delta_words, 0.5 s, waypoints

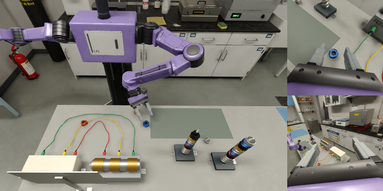R -710 303 453, 75 7 -66, -66 -9 -75, 94. L 19 683 433, 41 65 -64, -84 0 -54, 53. Base. Camera 1562, 1 76 64, 100 -1 0

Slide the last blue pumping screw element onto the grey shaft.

R right 1 tipaway 0 L right 6 down 58 near 11 ccw 1 B500500500
